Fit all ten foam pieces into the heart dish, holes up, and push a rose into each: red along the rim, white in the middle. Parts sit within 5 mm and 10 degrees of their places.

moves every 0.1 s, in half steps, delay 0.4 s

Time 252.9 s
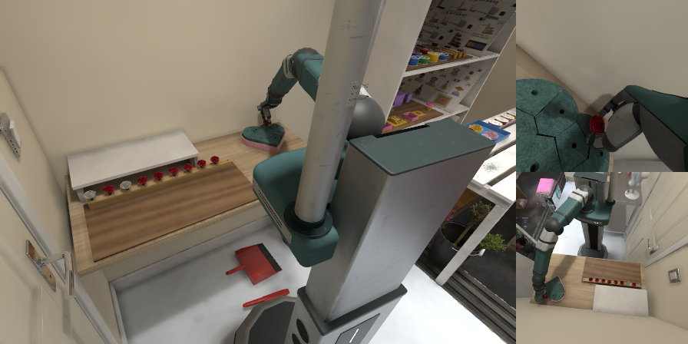C538 R521664567515599506463500593025t515519625i515575625m506544574e539562466

R449470448500490500500
R426486424500486500500
R410494408498482499500
R401500401498480499500
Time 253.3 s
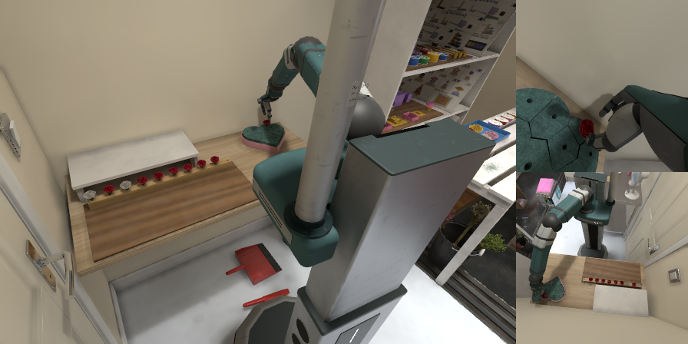C538 R520655567515599506463500593025t515519625i515575625m506544574e539556466

R401500401498480499500
R400500399498480499500
R398500398498478499500
R398502398500478500500
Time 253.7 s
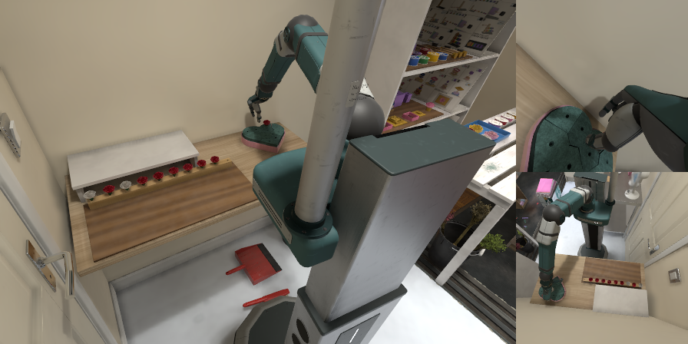C538 R504652551514599508453500588025t515519625i515575625m506544574e533542461

R397500400500478500500
R397500400498476499500
R398500398498476499500
R398502398498476499500
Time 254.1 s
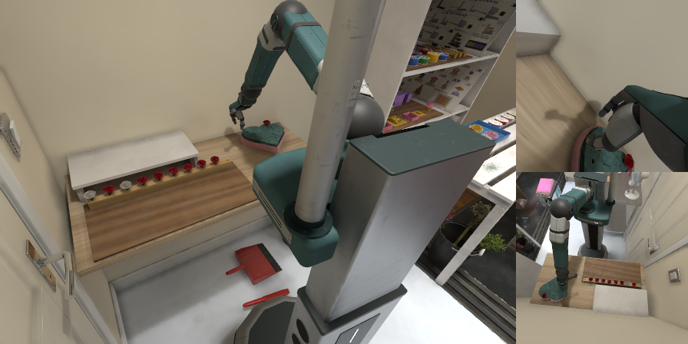C538 R484652531513599510440500580025t515519625i515575625m506544574e522533455

R398500398499476502500
R398500398499474502500
R401500397500474500500
R399500396498474499500
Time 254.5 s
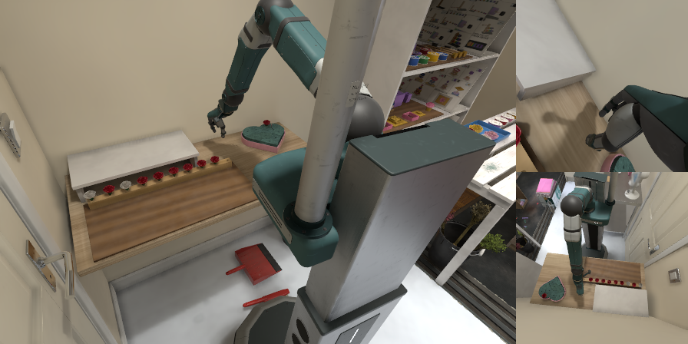C538 R464653511511599511428500569025t515519625i515575625m506544574e512528447

R399500396498474499500
R401502397500476500500
R399500396499476502500
R399500396499476502500
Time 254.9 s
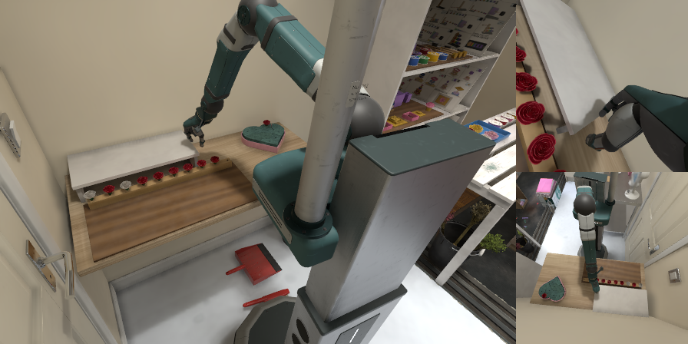C538 R444652491509599514416500554025t515519625i515575625m506544574e501527437

R400500399500476500500
R401500397500476500500
R404500400500478500500
R410504406499480502500
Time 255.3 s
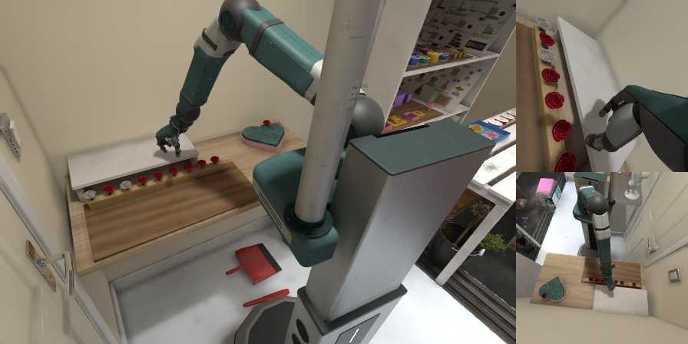C538 R423653471506599514408500539025t515519625i515575625m506544574e492528427

R422512416499482502500
R440514437499488502500
R461514458500492500500
R482508477
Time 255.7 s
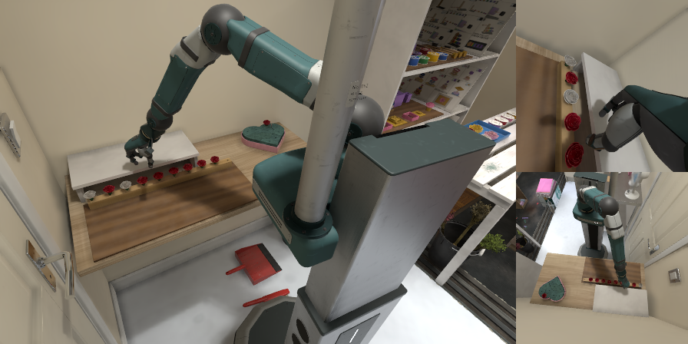C538 R401653449504599515402501521025t515519625i515575625m506544574e481534415

hold
hold
hold
hold
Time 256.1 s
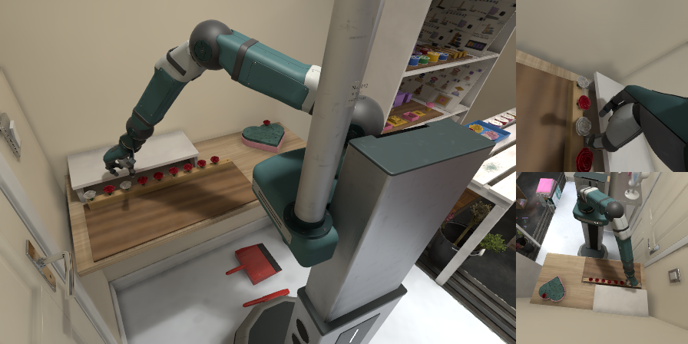C538 R392656440503599515401501514025t515519625i515575625m506544574e478539411

R500514500t500497500i500503500
R502526501
R502536501500500500500
R502534501
R502532501
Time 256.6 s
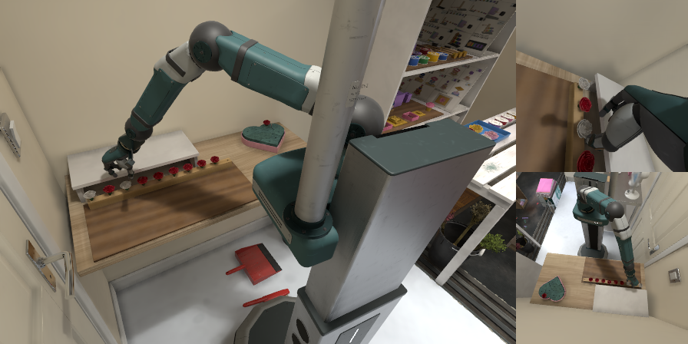C538 R392656440503599515401500514026t515519625i515575625m506544574e477540410

R502524501
R500514500
R500504500
hold
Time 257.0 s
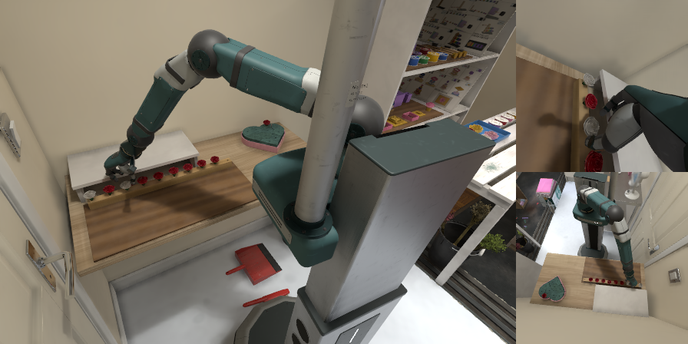C538 R392662440503599515401501514030t515516625i515578625m506544574e476545411

hold
Rt500507500i500495500
Rt500512500i500489500
Ri500489500
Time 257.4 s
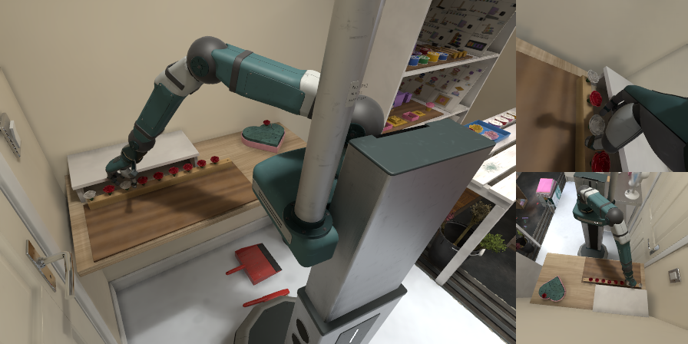C538 R392665440503599515401501514030t515516625i515578625m506544574e475547411

Rt500503499i500497499
R500498500t500502499i500499499m500500498
R500490500m500500497
R500478500t500504499i500497500m500500497
R500460500m500500497
